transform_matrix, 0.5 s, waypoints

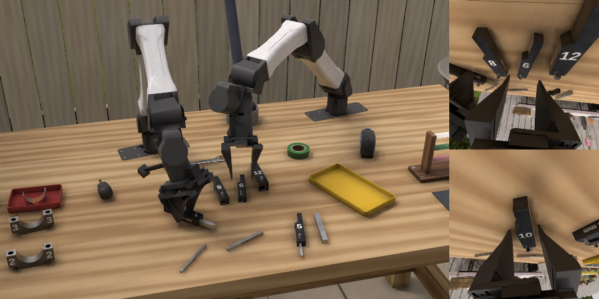R 413 -327 15, 34 24 -91, -60 80 -2, 45. L 361 -154 49, 53 -19 -83, 34 94 0, 47. Camera 1518 -643 840, -81 31 -50, 37 93 -2
right matrix: -0.721 -0.601 0.345 0.413 -0.554 0.799 0.235 -0.327 -0.417 -0.021 -0.909 0.015; gripper: 0.045
left matrix: -0.777 0.343 0.528 0.361 0.287 0.939 -0.189 -0.154 -0.561 0.004 -0.828 0.049; gripper: 0.047

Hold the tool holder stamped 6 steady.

right matrix: -0.796 -0.517 0.315 0.409 -0.477 0.856 0.200 -0.329 -0.373 0.009 -0.928 0.041; gripper: 0.032
left matrix: -0.777 0.343 0.529 0.361 0.285 0.940 -0.190 -0.154 -0.562 0.003 -0.827 0.049
